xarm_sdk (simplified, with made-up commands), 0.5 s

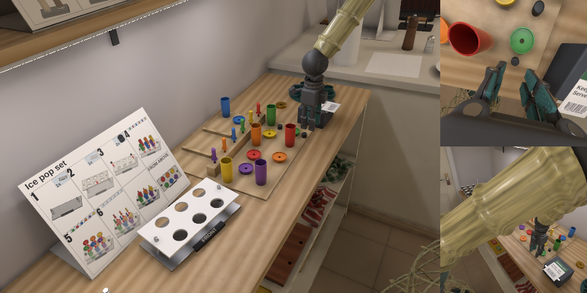R 547 -401 940, -1 0 -100, -30 -95 0, 39. Base. Camera 492 711 1616, 29 -76 -58, -95 -30 -8
arm.set_servo_cartesian([547.1, -401.3, 940.1, 179.9, 0.4, -17.5])
arm.set_gripper_position(296)
base.move(0.0, 0.0, 0.0)

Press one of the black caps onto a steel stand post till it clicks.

arm.set_servo_cartesian([547.7, -401.4, 933.8, 179.8, 0.3, -17.5])
